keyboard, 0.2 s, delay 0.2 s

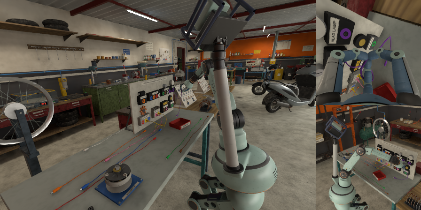R 228 293 1472, -57 68 46, 49 73 -47, 1, tips 0 -9 130, 7 3 132, -9 3 133. Base. Camera 1333, -1 28 96, 100 5 0

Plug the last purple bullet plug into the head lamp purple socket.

> a13 f1 w10 q1 l1 x1
